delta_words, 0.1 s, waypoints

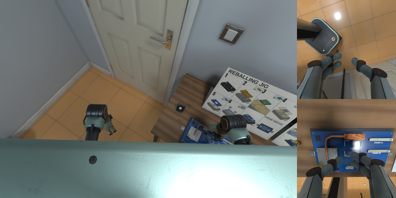R 344 785 156, 0 100 0, 88 0 -48, 22, tips 0 -20 145, 12 19 147, -12 19 147. L -225 790 200, -3 100 -3, -62 1 78, 24, tips 0 21 145, 12 -20 147, -12 -20 146. Base. Camera 872, 0 90 44, 100 0 0

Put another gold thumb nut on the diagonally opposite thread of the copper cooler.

R right 100 near 10 ccw 46 close 1t500500500i500500500m500500500 L left 1 open 1t500500500i500500500m500500500 B500500500
